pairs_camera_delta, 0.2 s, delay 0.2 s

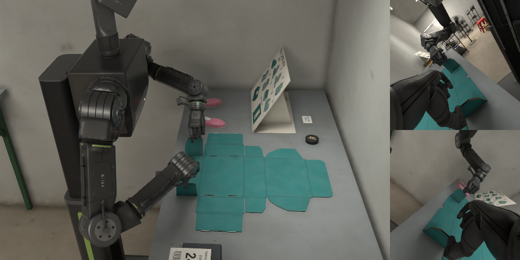R -28 169 1461, 7 73 68, 9 -68 72, 26, tips 12 14 89, 13 68 91, 5 37 62, -8 34 55, -18 33 50. L -5 41 1664, 4 93 37, 10 -37 92, 26, tips 12 -14 89, 13 -68 91, 5 -37 62, -8 -34 55, -17 -33 50. Base. Camera 990, -5 -85 -53

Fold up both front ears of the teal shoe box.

R: position x=+9 y=-4 z=+62 rotation rx=+11.8 ry=-0.2 rz=-1.1 grip=+2 thumb thumb_x=+0 thumb_y=-3 thumb_z=+1 index index_x=+0 index_y=-1 index_z=+0 middle middle_x=+0 middle_y=+0 middle_z=+0 ring ring_x=+0 ring_y=+0 ring_z=+0 little little_x=+0 little_y=+0 little_z=+0 | L: position x=-2 y=+55 z=-30 rotation rx=-11.9 ry=-0.2 rz=+1.8 grip=+1 thumb thumb_x=+0 thumb_y=+3 thumb_z=+1 index index_x=+0 index_y=+0 index_z=+0 middle middle_x=+0 middle_y=+1 middle_z=+0 ring ring_x=+0 ring_y=+0 ring_z=+1 little little_x=+0 little_y=+0 little_z=+0 | base forward=+0 left=+0 turn_left=+0.0
